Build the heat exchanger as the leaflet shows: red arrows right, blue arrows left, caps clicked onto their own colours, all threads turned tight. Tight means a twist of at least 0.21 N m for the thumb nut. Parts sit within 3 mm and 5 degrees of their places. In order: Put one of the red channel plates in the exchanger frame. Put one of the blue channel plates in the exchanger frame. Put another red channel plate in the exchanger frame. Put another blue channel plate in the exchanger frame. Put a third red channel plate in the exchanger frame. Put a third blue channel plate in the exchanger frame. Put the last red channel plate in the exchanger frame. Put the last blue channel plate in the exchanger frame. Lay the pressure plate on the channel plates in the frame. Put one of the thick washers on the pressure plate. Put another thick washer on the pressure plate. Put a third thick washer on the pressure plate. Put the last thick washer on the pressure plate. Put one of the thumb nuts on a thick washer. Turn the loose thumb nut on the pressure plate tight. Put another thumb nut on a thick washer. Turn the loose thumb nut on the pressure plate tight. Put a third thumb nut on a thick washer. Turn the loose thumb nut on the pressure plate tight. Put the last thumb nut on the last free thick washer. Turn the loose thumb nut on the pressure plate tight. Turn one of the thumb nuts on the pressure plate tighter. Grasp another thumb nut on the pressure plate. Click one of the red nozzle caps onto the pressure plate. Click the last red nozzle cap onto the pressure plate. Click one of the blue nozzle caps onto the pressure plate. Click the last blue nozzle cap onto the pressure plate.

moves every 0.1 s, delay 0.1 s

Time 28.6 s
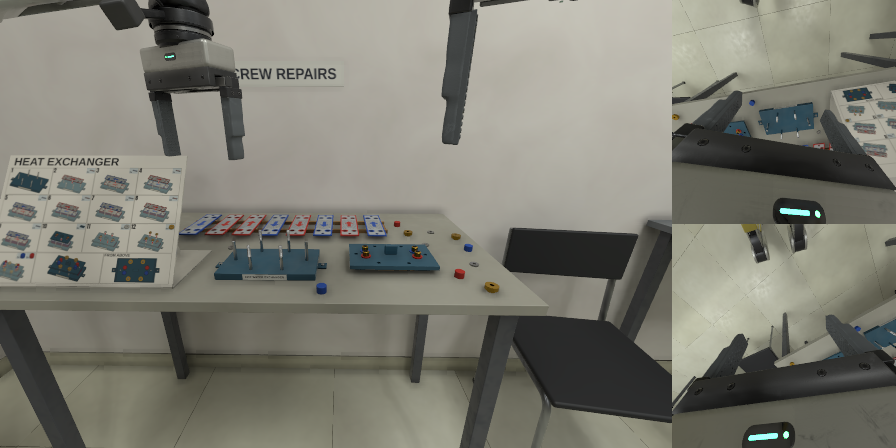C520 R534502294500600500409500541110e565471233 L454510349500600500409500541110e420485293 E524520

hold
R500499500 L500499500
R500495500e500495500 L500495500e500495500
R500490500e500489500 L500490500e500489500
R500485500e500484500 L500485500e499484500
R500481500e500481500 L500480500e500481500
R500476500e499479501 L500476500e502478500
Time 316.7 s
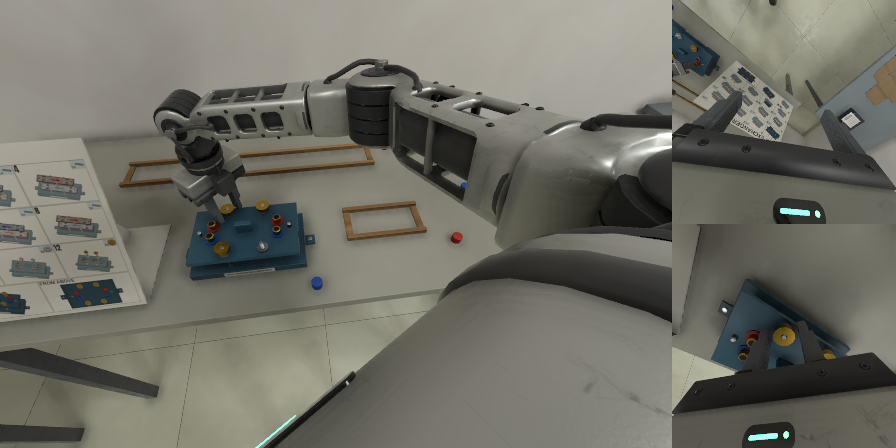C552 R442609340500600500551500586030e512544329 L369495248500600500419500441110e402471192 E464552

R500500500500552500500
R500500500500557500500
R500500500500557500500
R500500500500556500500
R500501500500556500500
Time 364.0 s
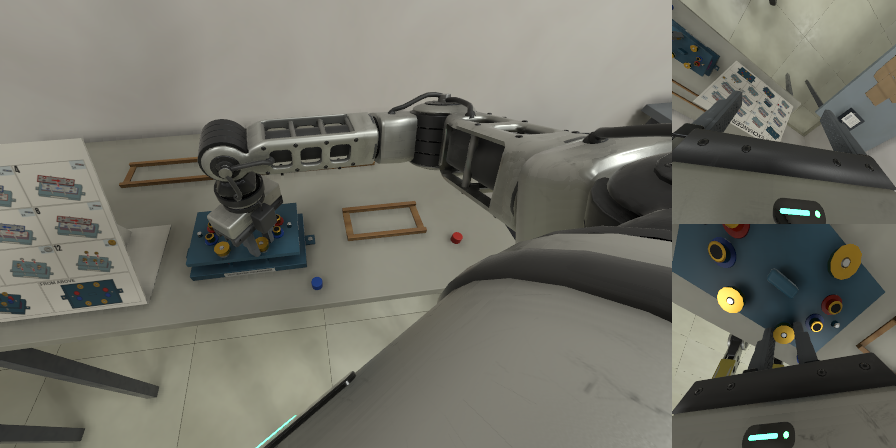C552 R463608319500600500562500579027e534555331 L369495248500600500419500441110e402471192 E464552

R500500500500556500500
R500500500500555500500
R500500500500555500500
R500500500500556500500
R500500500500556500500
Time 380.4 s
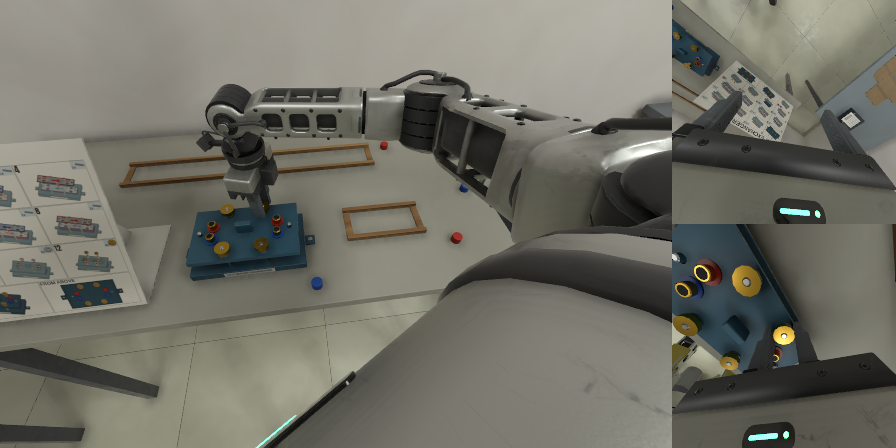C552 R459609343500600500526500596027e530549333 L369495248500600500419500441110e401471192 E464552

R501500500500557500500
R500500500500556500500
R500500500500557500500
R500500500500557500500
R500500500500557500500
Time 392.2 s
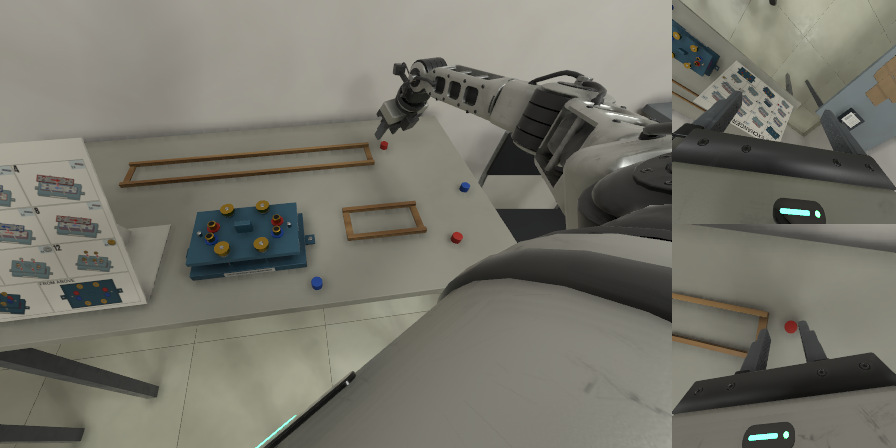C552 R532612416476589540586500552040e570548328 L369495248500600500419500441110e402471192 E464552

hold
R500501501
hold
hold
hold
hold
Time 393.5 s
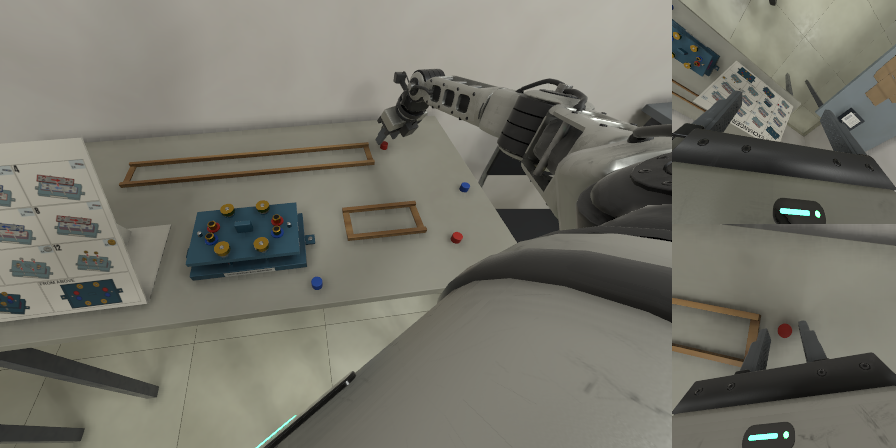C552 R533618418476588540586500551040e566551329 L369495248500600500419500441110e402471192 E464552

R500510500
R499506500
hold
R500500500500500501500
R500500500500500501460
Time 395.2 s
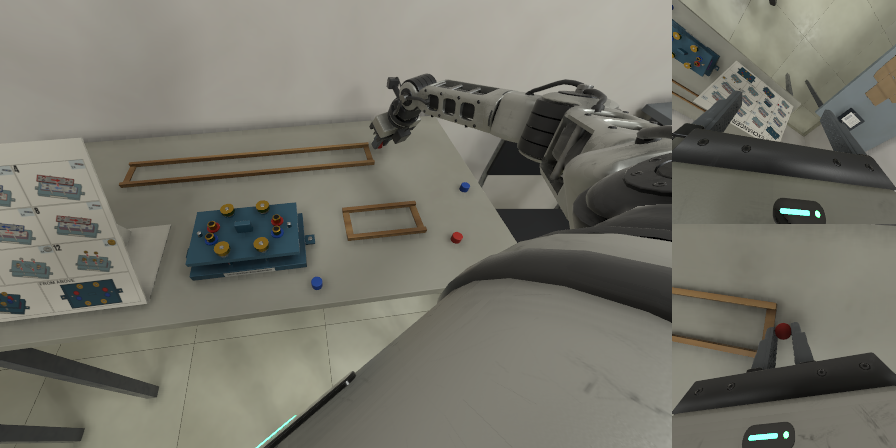C552 R526617409477588542588500548021e573549326 L369495248500600500419500441110e402471192 E464552

R461488452499503501500
R460488451499504501500
R461488452499504500500
R460488452499504500500
R460488452500503500500e485506506
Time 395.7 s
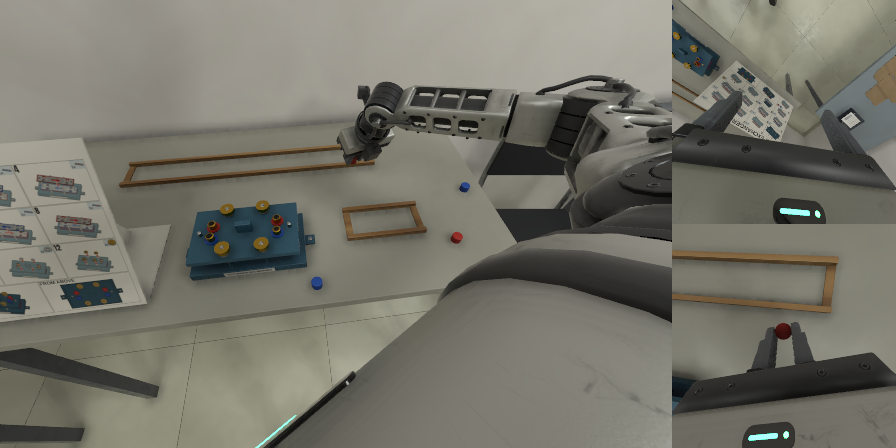C552 R506610384480588543590500543021e578547324 L369495248500600500419500441110e402471192 E464552

R460488452500503500500e480508507
R461488452500504500500e474511508
R461489452499504500500
R461489453499504500500
R463489454500504500500
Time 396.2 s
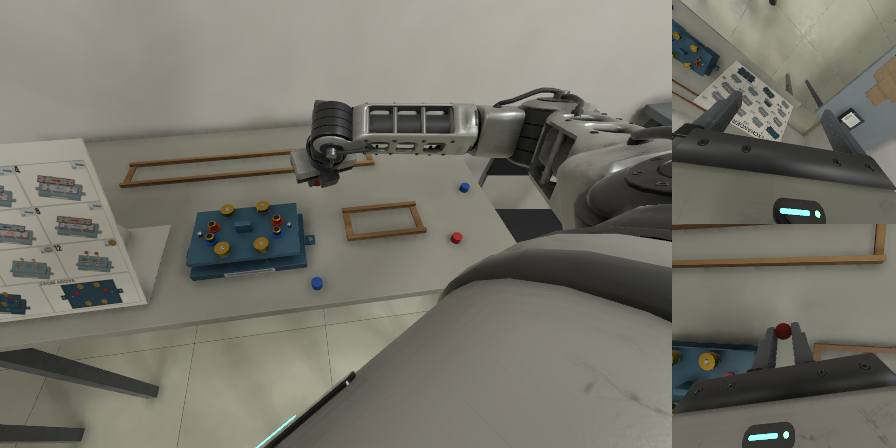C552 R485604358483588544593500537021e566553328 L369495248500600500419500441110e401471192 E464552

R465491456500503500500
R472496465500502500500
R480500475500502500500
R489504486
R495505495
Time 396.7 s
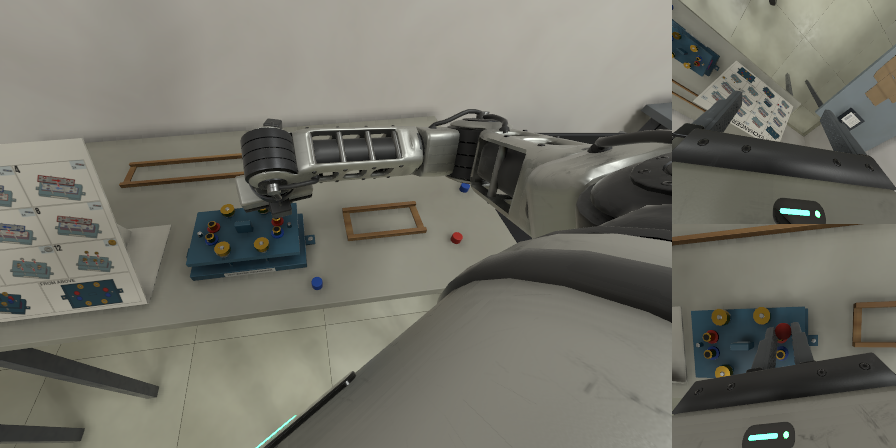C552 R469600337485588545595500531021e547560329 L369495248500600500419500441110e402471192 E464552

R499504499
hold
hold
R500500500
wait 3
R500501500
R500503500
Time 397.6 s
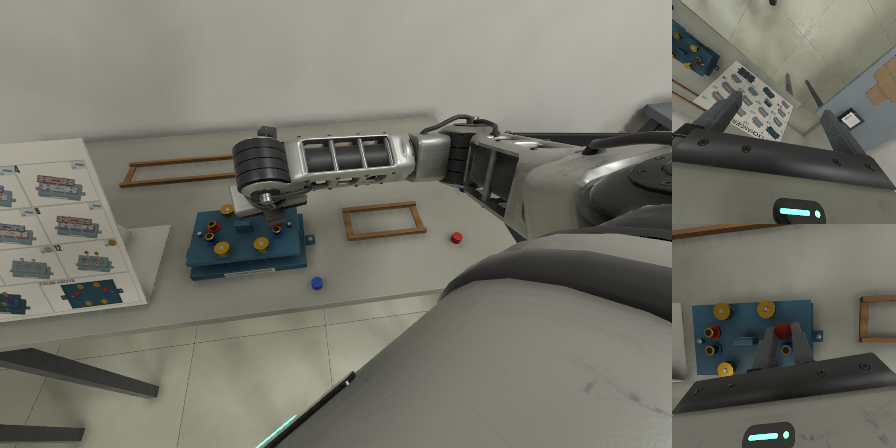C552 R467602336485588545595500531021e545562328 L369495248500600500419500441110e401471192 E464552

R500506499
R500508499
R500510500
R500511500
R500510500
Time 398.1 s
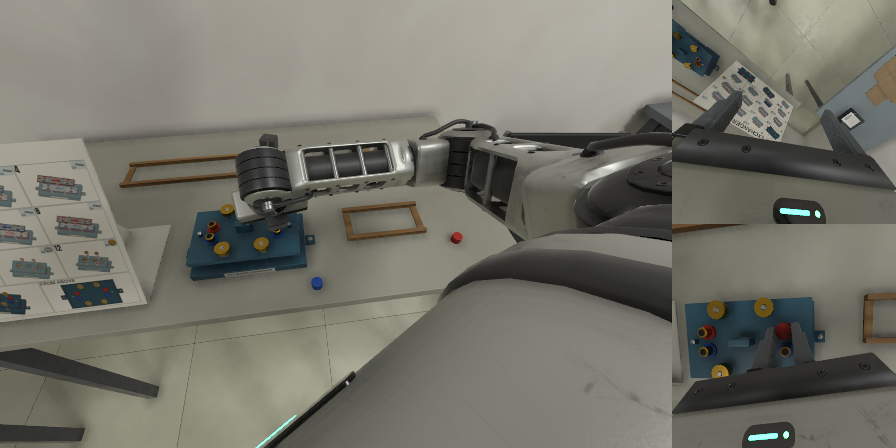C552 R467606336485588545595500531021e545563328 L369495248500600500419500441110e401471192 E464552

R500509500
R500508500
R500509499499500500500
R500511499
hold
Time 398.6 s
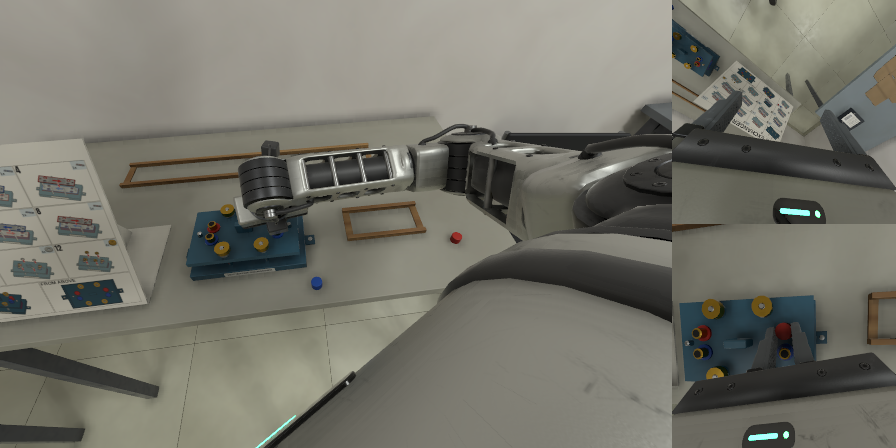C552 R467608336485587546595500531021e545564327 L369495248500600500419500441110e401471192 E464552

R500511500
hold
hold
R500505499
R500500499
R500499499
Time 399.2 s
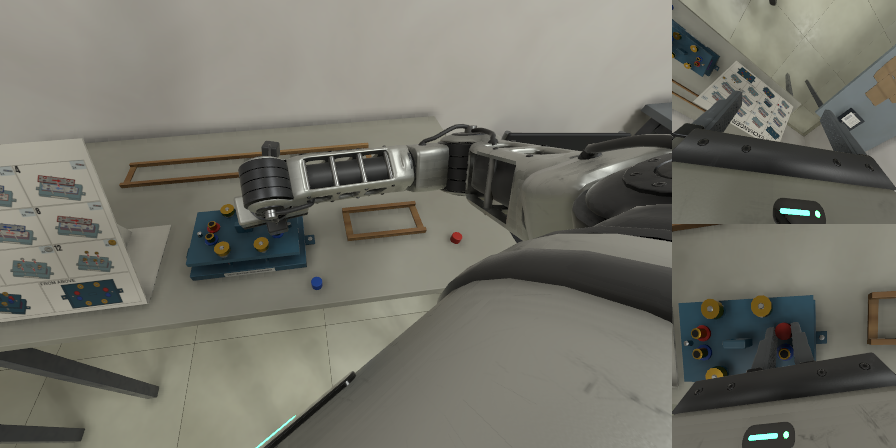C552 R467608336485588546595500531021e546564327 L369495248500600500419500441110e401471192 E464552

hold
hold
hold
R500499499500500500510
R500499499500500500508
hold
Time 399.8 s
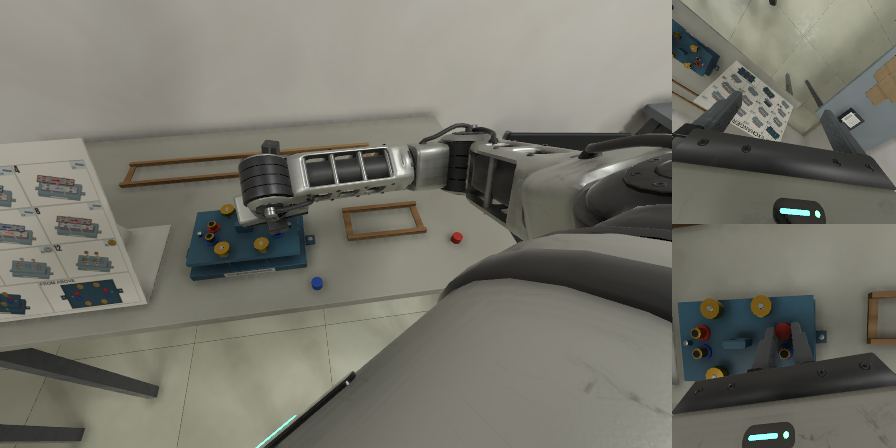C552 R467608336485588545595500531022e546564327 L369495248500600500419500441110e402471192 E464552

hold
R500500501
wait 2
R500500500
hold
R500499500
R500495500
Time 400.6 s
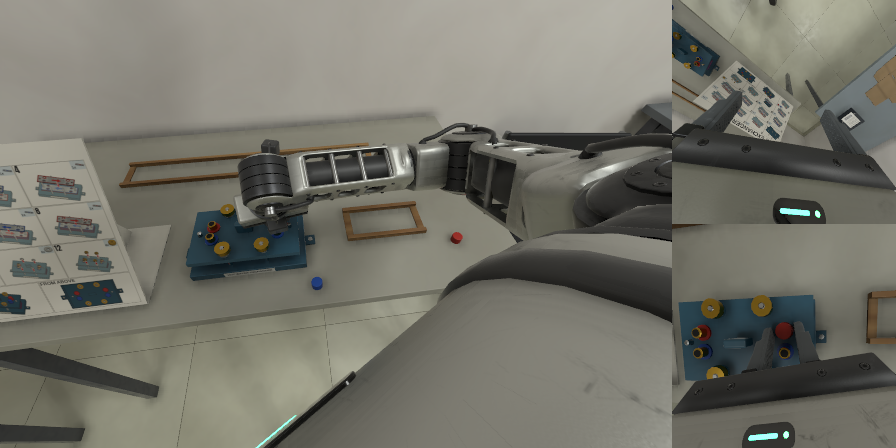C552 R467608336485588545595500531029e546564327 L369495248500600500419500441110e402471192 E464552

R500490500
R501481500
R504474500
R513474500498501499500
R526480500496502498511e521485506
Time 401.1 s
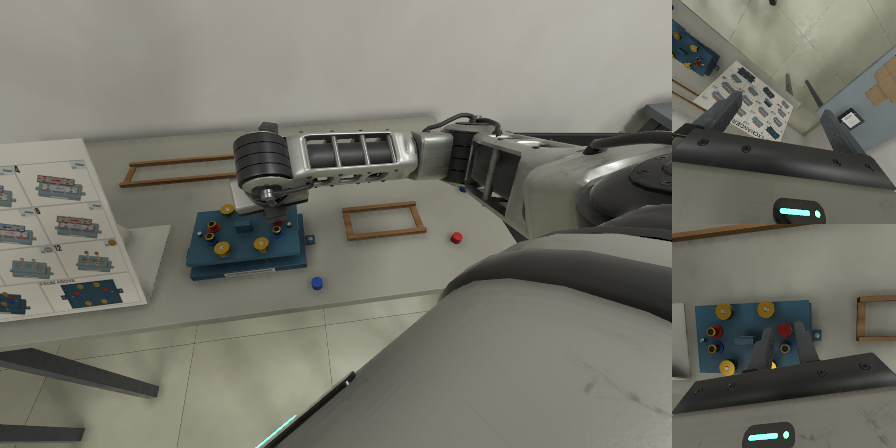C552 R469598335485588544595500531029e546561328 L369495248500600500419500441110e402471192 E464552

R542492500494502498500
R554503500492503498500
R561510500491503498500
R564512499491503497500
R565513499491503497500
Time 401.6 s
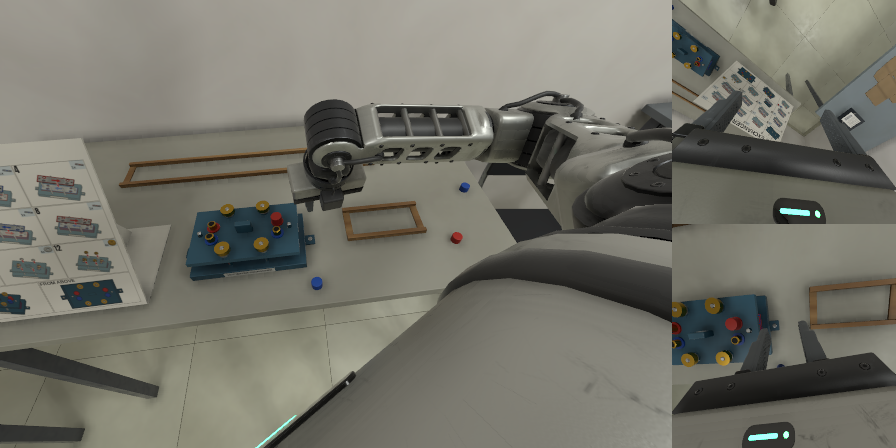C552 R495597335490594533596500526040e568553327 L369495248500600500419500441110e401471192 E464552

R565513499491503497500
R565513499490504498500
R565512500490504498500
R566512500491504498500
R566512500491503498500
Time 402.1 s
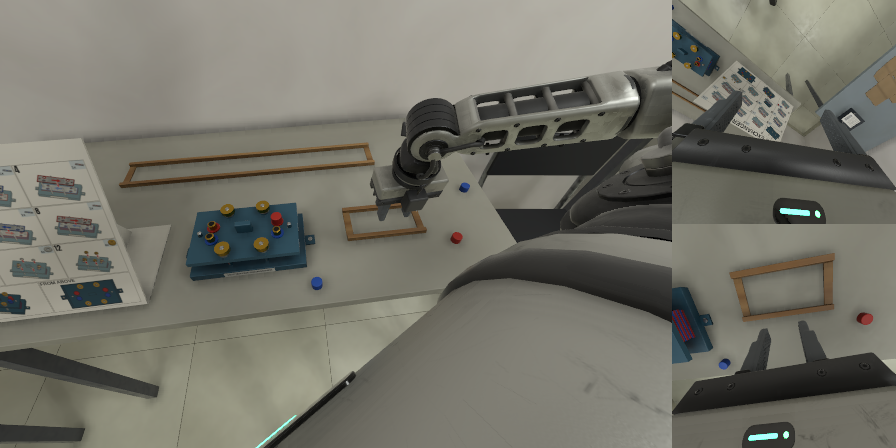C552 R529604335496599517598501520040e597531313 L369495248500600500419500441110e401471192 E464552

R564512499491503498500
R560513500491503498500e509471479
R549513500493503498500
R537512500495502499500
R522510499497501499500
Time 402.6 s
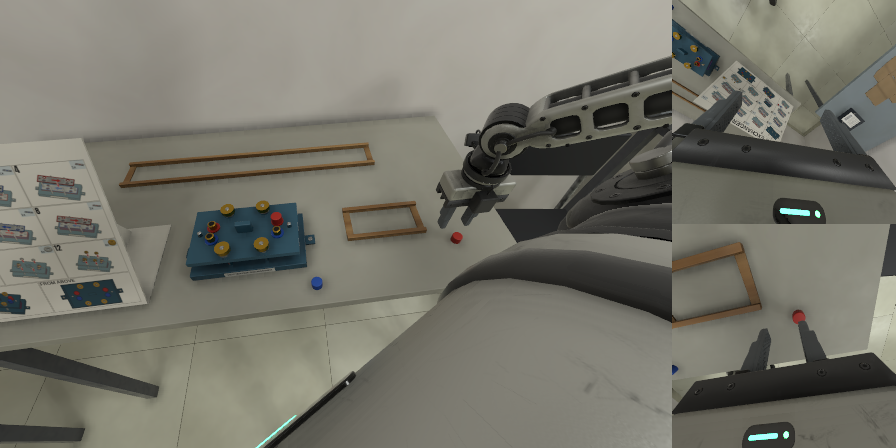C552 R560611335499600502599500515040e604511300 L369495248500600500419500441110e401471192 E464552

R510507500
R502504500
hold
R500500500
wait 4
R500503500
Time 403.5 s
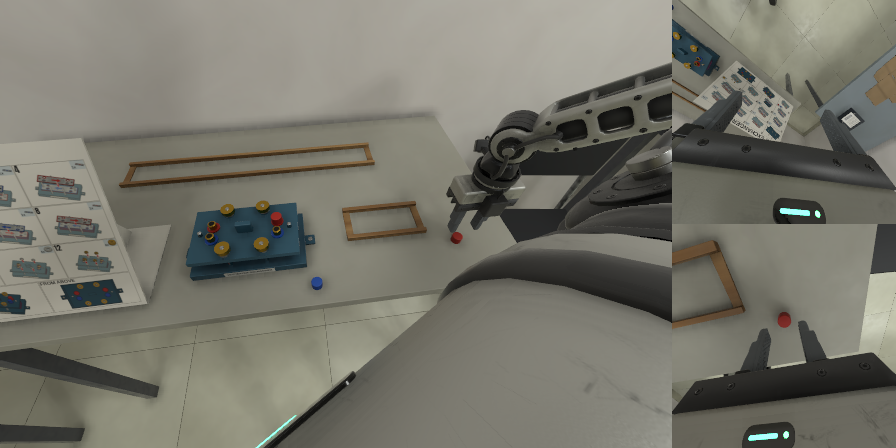C552 R564614335500600500599500514040e605510299 L369495248500600500419500441110e402471192 E464552

R500507500
R500513500
R500517500499500500500
R500518499
R501515499
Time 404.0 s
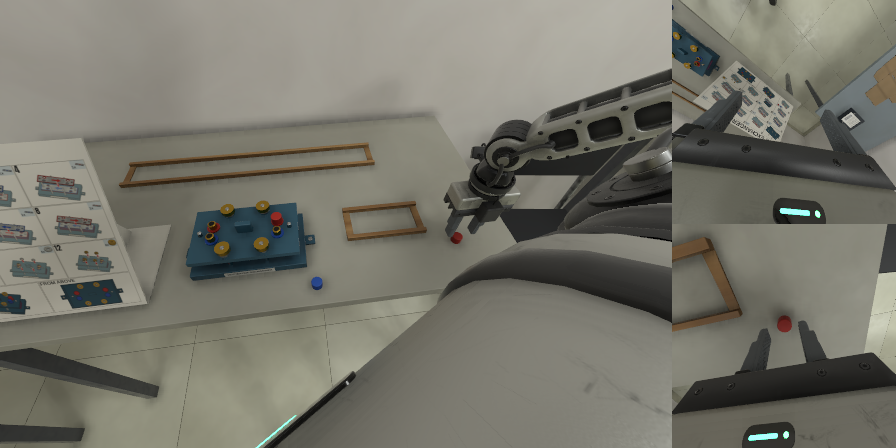C552 R564618335500600500599500514040e604513302 L369495248500600500419500441110e402471192 E464552

R500510500
R500505500
R500502500
hold
hold
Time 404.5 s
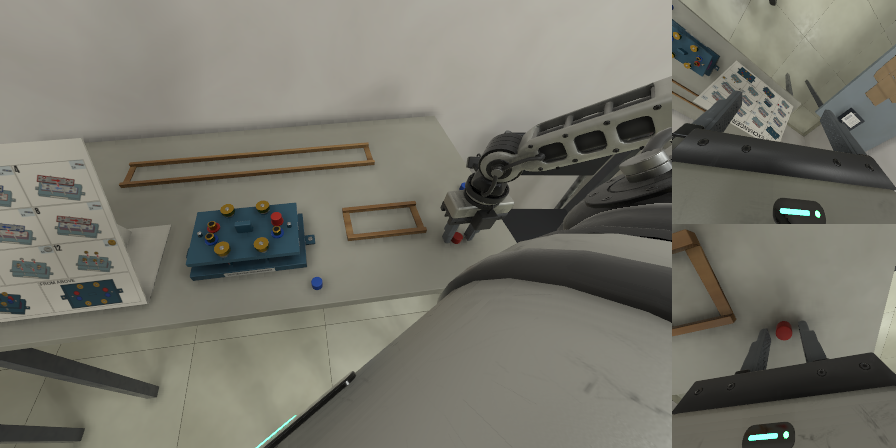C552 R564623335500600499599500514040e603516304 L369495248500600500419500441110e402471192 E464552

R500500500500500500460
hold
hold
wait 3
R499495500
R497489500
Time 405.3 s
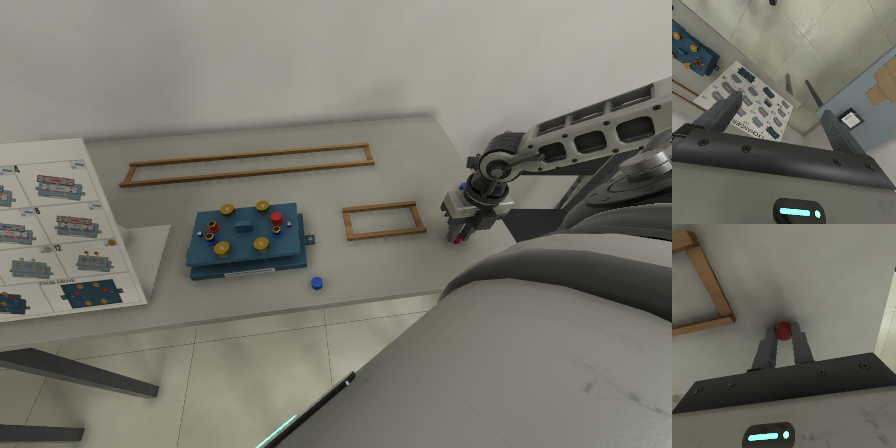C552 R564623335500600499599500514021e603516304 L369495248500600500419500441110e402471192 E464552

R490478500500501500500
R482468500
R472460499500501500500
R463458499500502500500
R455464499500503500500
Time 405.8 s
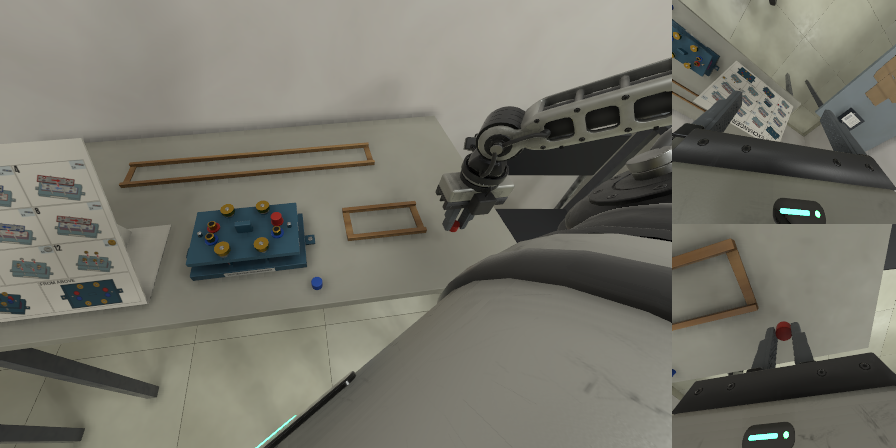C552 R557610335500600500599500513021e604512301 L369495248500600500419500441110e402471192 E464552

R448474499
R441486499499502500500
R437495499499503500500
R435499499500503500500e458558538
R435500498501502500500e449550535
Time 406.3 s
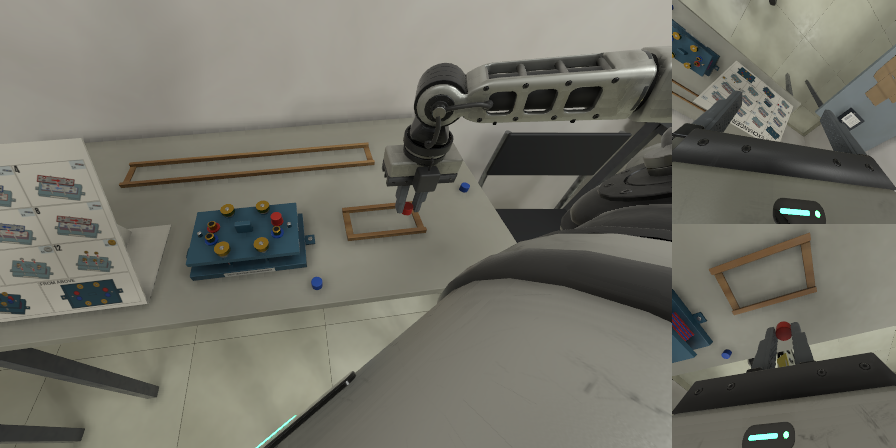C552 R528598334500600499600500508021e596531313 L369495248500600500419500441110e401471192 E464552

R435500498501502500500
R435501498500502501500
R435501498500502501500
R435501498500502500500
R434500498500502500500
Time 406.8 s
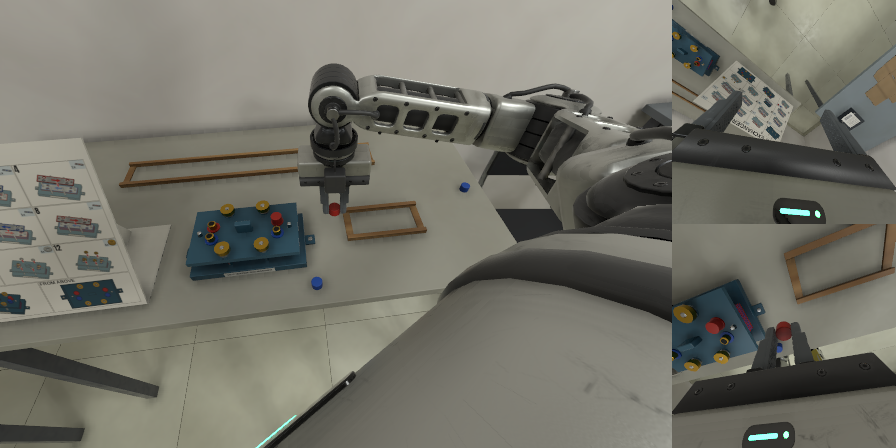C552 R494598333500600499600500504021e565553328 L369495248500600500419500441110e402471192 E464552

R434500498500502501500
R435500498501502501500
R435500498501502501500
R436501498501502501500
R440502499500502501500
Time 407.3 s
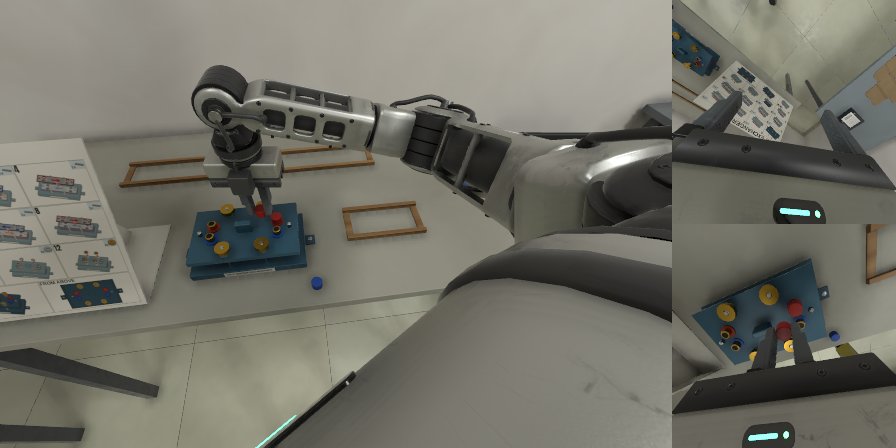C552 R459598332501600500600499499021e529556330 L369495248500600500419500441110e402471192 E464552

R452505499
R465507499500501501500
R481507500
R492506501
R498504501
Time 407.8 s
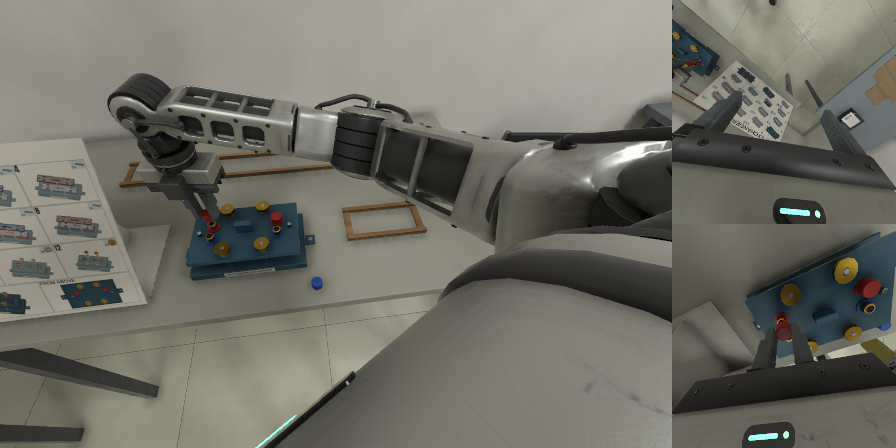C552 R436600331501600500600499497021e507553323 L369495248500600500419500441110e402471192 E464552

hold
hold
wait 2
R500501500
hold
hold
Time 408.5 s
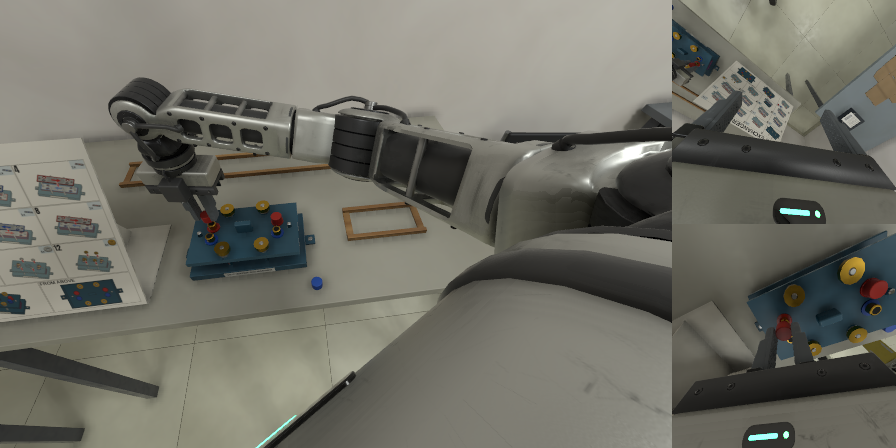C552 R436601331500600500600500497021e507553323 L369495248500600500419500441110e402471192 E464552

hold
R500501500
R500503500
R500506499
R501508499
R501510500501500500500
R500511501
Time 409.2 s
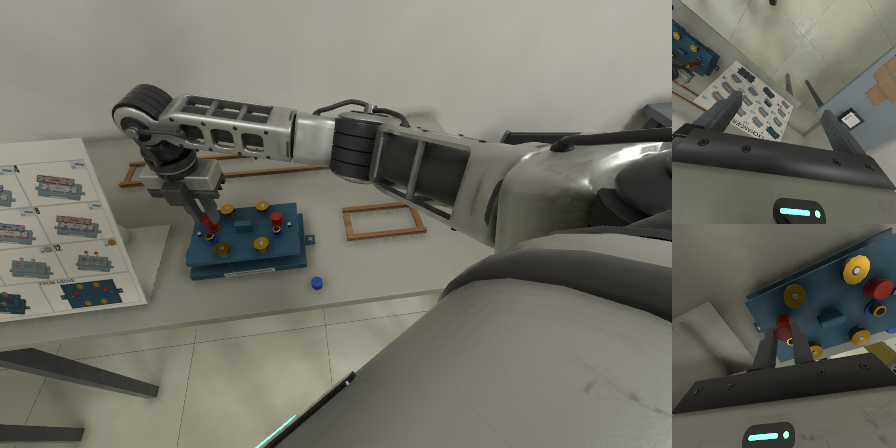C552 R436604331500600499600500497021e507554323 L369495248500600500419500441110e402471192 E464552

R500510500
R500509500
R500509500
R500510500
R500511500
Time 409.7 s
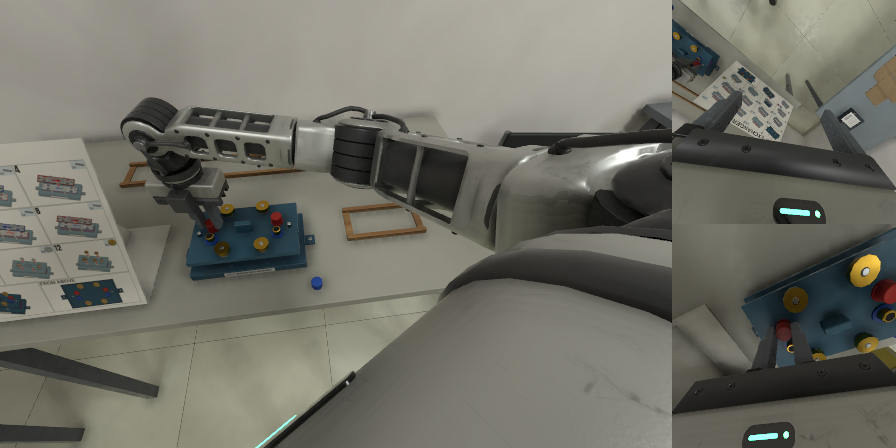C552 R436607331500600501600500497021e507556322 L369495248500600500419500441110e401471192 E464552

R500512500
hold
hold
hold
R500511500
R500512500
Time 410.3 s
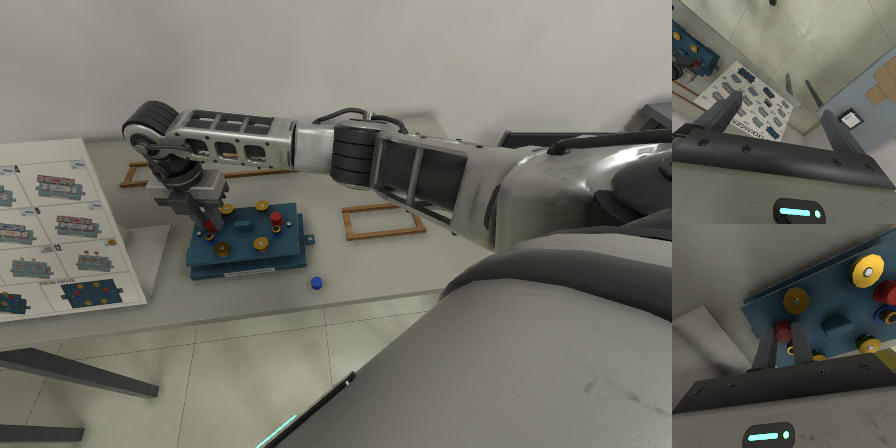C552 R435608331500600501600500497021e507556322 L369495248500600500419500441110e401471192 E464552

hold
hold
R501506500
R501501500
R500500500
hold
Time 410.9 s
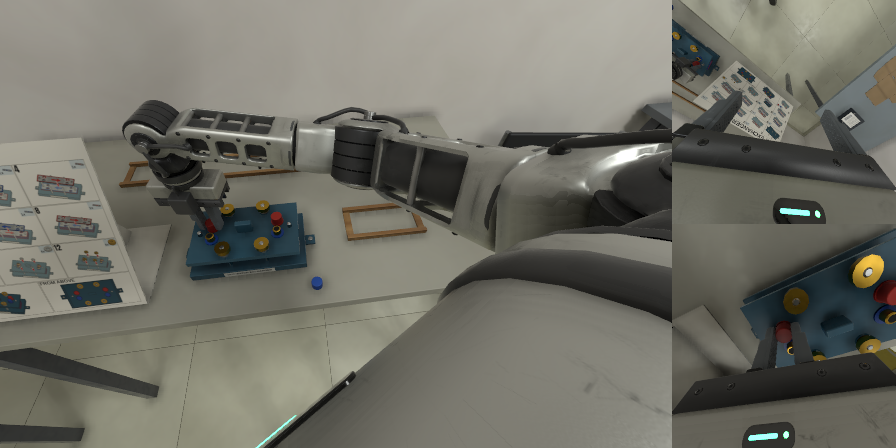C552 R436608331500600500600500497021e507556322 L369495248500600500419500441110e402471192 E464552

hold
hold
R500500499500500500510
R500500499500500500508
hold
hold
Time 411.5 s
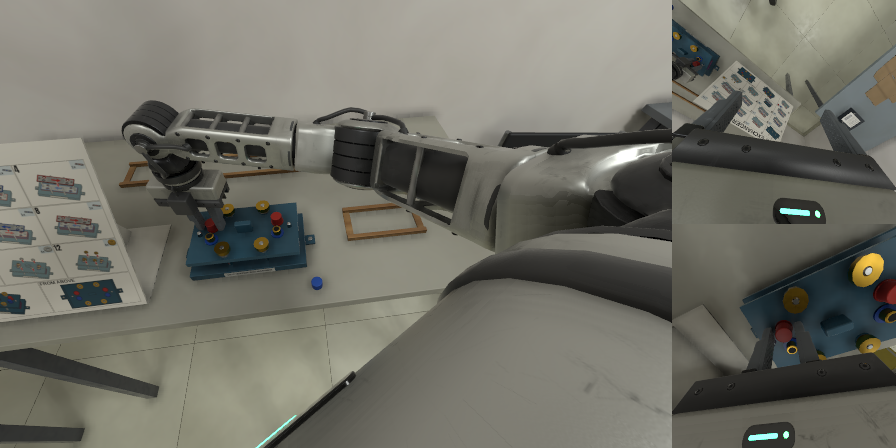C552 R436608331500600500600500497029e507556322 L369495248500600500419500441110e402471192 E464552

R500499501
R500495501
R500491500
R500490500
R500491500
R500494500
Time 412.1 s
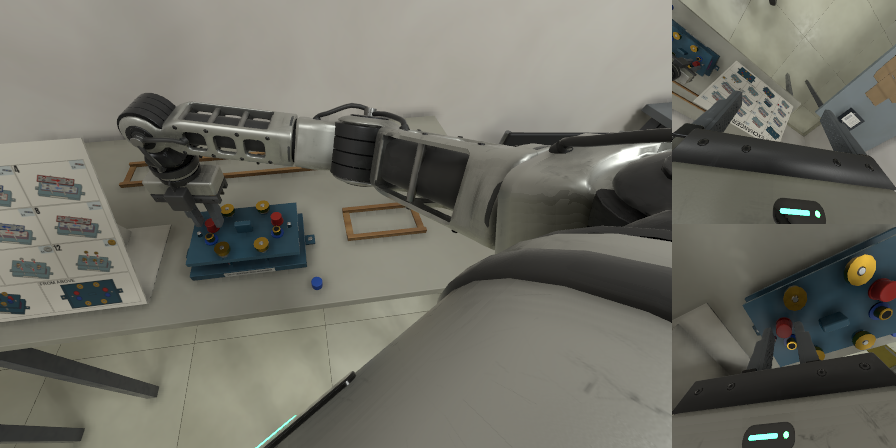C552 R436605331500600500600500497029e507555322 L369495248500600500419500441110e402471192 E464552

hold
hold
hold
R500500501500500500471
hold
R500502500
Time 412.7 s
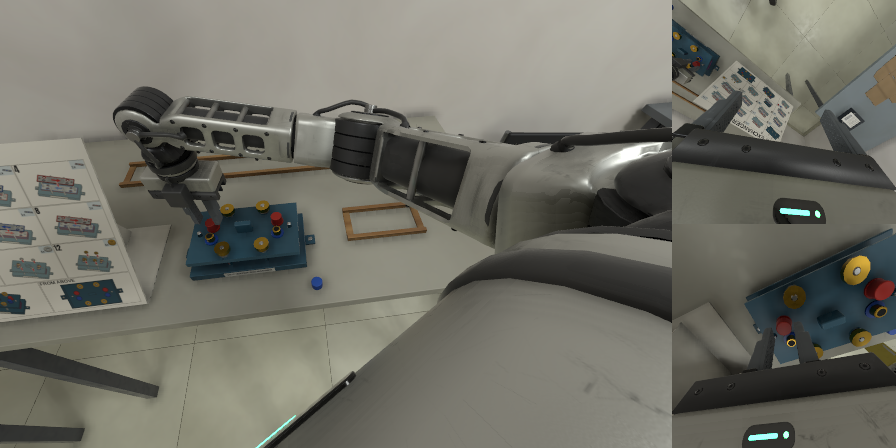C552 R436604331500600500600500497015e507554323 L369495248500600500419500441110e402471192 E464552

R500504500
R500506500
R500507500
R500509500
R501512500
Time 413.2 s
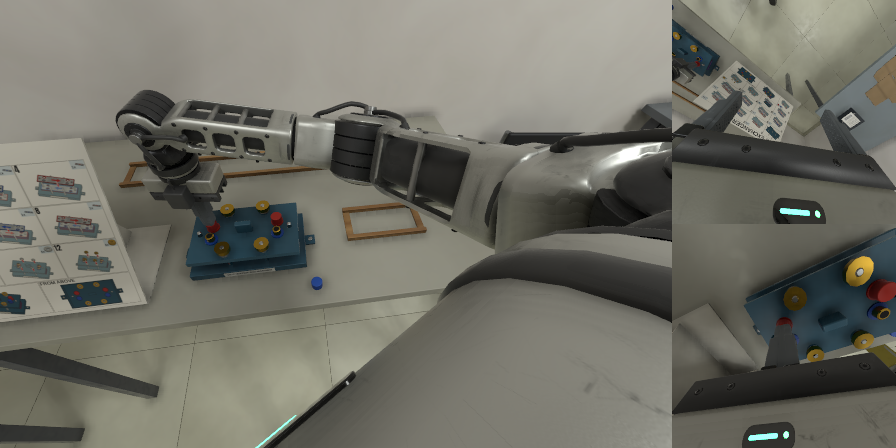C552 R436605331500600501600500497000e507555323 L369495248500600500419500441110e401471192 E464552

R501514500
R501515500
hold
hold
R500510500
R500506500
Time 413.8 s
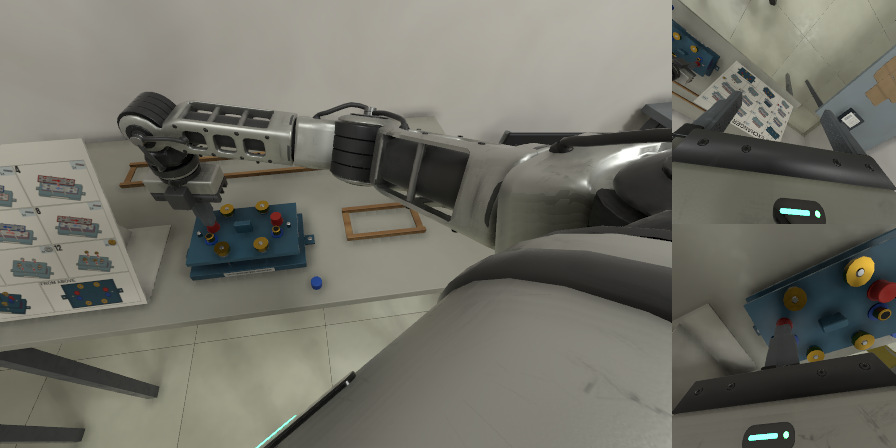C552 R435605332499600501600501497000e507555323 L369495248500600500419500441110e401471192 E464552

R500502500
R500498500499500500529
hold
R500498500
hold
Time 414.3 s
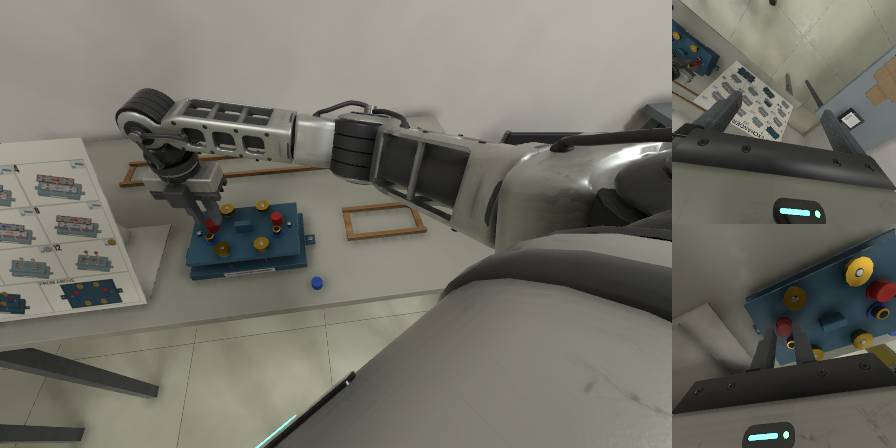C552 R436605331500600500600500497029e507554322 L369495248500600500419500441110e402471192 E464552

R500500500
R500503500
R500506500
R500508500
R500508500
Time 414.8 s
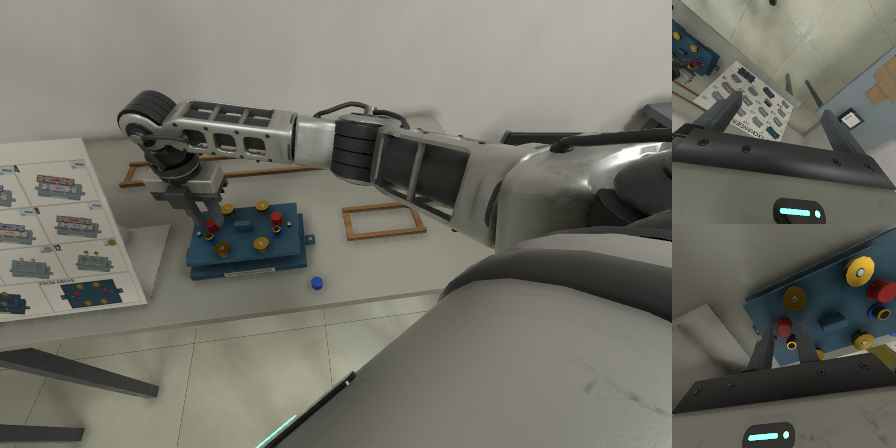C552 R436606331500600500600500497029e507555322 L369495248500600500419500441110e402471192 E464552

hold
hold
R500500499500500500471
hold
hold
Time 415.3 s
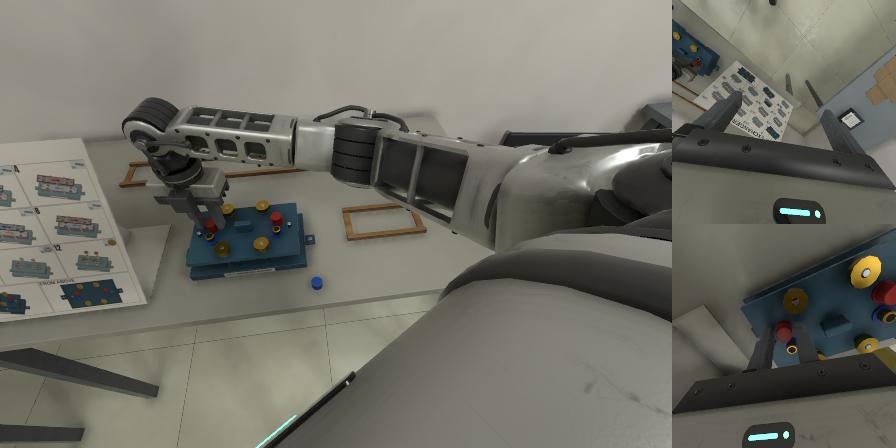C552 R436608331500600500600500497021e507556322 L369495248500600500419500441110e402471192 E464552

hold
R500500500
R500499500
R500498500
hold
hold
R500500500
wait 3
R500500500500500500510
R500500500500500500508
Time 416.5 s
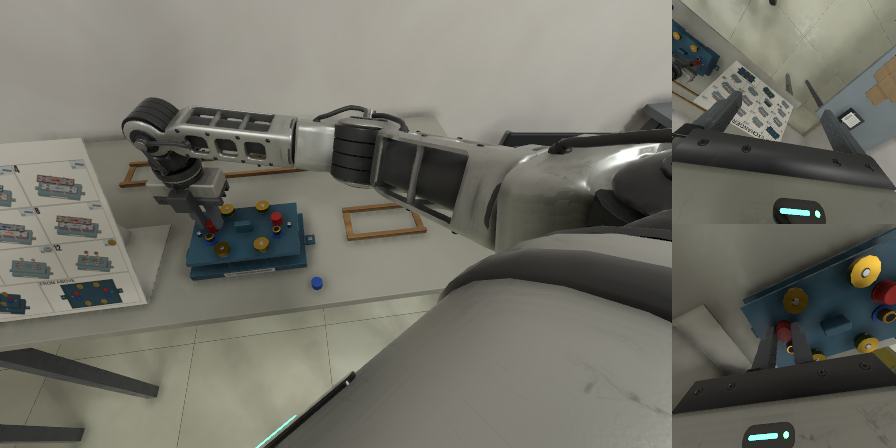C552 R436608331500600500600500497021e507556322 L369495248500600500419500441110e402471192 E464552

hold
hold
hold
hold
R500495500
R501489499
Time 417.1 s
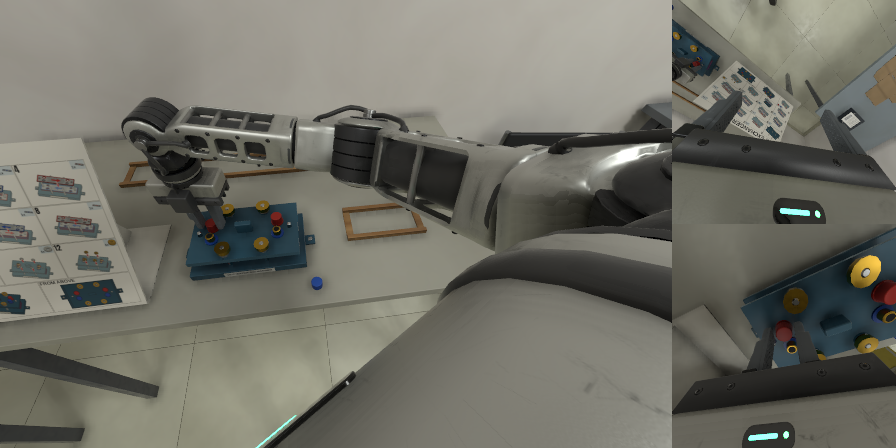C552 R436608331500600500600500497029e507556322 L369495248500600500419500441110e402471192 E464552

R503480499
R507475497
R517475493500498500500
R528479487500497500511
R540486482500497500500e539497517
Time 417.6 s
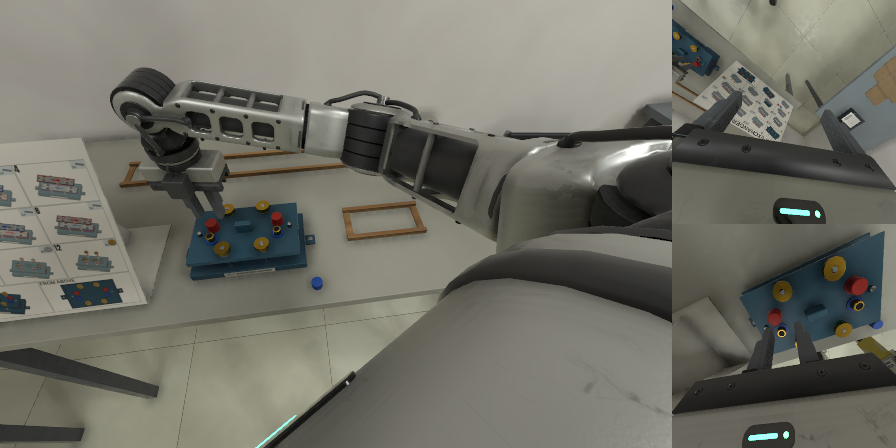C552 R441596329500600500600500499029e511553325 L369495248500600500419500441110e402471192 E464552

R549493478500496500500e547490519
R554498476500496500500e550492515
R554502475499496500500
R552509475499495499500
R548515477500495499500
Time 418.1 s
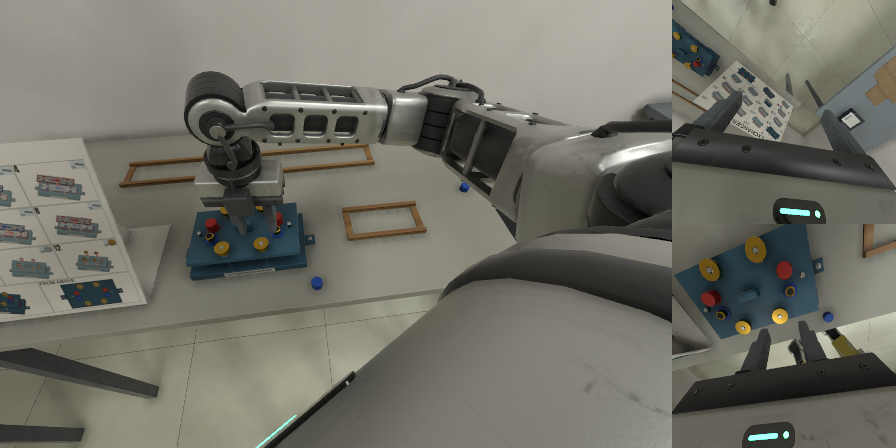C552 R467594317499600501600501506040e535551333 L369495248500600500419500441110e401471192 E464552

R543526480500496499500
R537534483499496499500
R528535487499497499500
R519530491500498500500
R510520495
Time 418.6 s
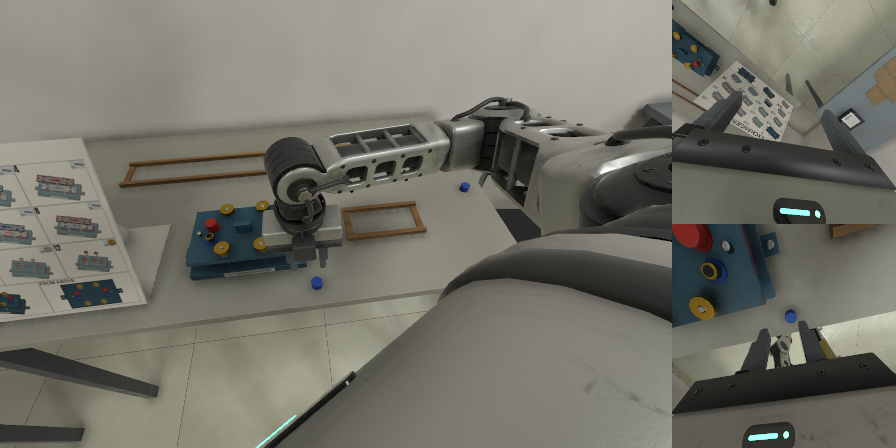C552 R487609308500600500599500513040e554556330 L369495248500600500419500441110e401471192 E464552

R504511498
R501505500
R501502500
hold
hold
hold
